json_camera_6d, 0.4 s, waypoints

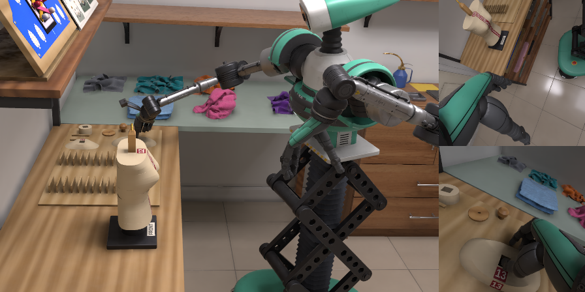R -336 -38 2179, -33 84 44, -8 -49 87, 18, tips 16 24 124, 15 70 125, 7 44 74, -10 40 66, -22 39 59. L 218 55 1245, 25 94 23, 82 -8 -56, 96, tips 15 12 123, 21 -106 124, 4 -106 125, -13 -107 122, -28 -104 102. Base. Camera 910, 6 -91 -41
{"right": {"position": [-0.336, -0.038, 2.179], "rotation": [-0.940, -0.252, -0.228, -0.080, -0.488, 0.869], "gripper": 0.018, "thumb": [0.016, 0.024, 0.124], "index": [0.015, 0.070, 0.125], "middle": [0.007, 0.044, 0.074], "ring": [-0.010, 0.040, 0.066], "little": [-0.022, 0.039, 0.059]}, "left": {"position": [0.218, 0.055, 1.245], "rotation": [0.507, -0.331, 0.796, 0.824, -0.085, -0.560], "gripper": 0.096, "thumb": [0.015, 0.012, 0.123], "index": [0.021, -0.106, 0.124], "middle": [0.004, -0.106, 0.125], "ring": [-0.013, -0.107, 0.122], "little": [-0.028, -0.104, 0.102]}, "base": [0.000, 0.000, 0.000]}

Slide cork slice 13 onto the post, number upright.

{"right": {"position": [-0.336, -0.038, 2.179], "rotation": [-0.941, -0.252, -0.228, -0.080, -0.487, 0.869], "gripper": 0.000, "thumb": [0.015, 0.034, 0.123], "index": [0.016, 0.059, 0.124], "middle": [0.007, 0.043, 0.074], "ring": [-0.010, 0.040, 0.066], "little": [-0.021, 0.040, 0.059]}, "left": {"position": [0.218, 0.055, 1.245], "rotation": [0.507, -0.332, 0.796, 0.824, -0.085, -0.560], "gripper": 0.096, "thumb": [0.015, 0.012, 0.123], "index": [0.021, -0.106, 0.124], "middle": [0.004, -0.106, 0.125], "ring": [-0.013, -0.107, 0.122], "little": [-0.028, -0.104, 0.102]}, "base": [0.001, 0.000, 0.000]}
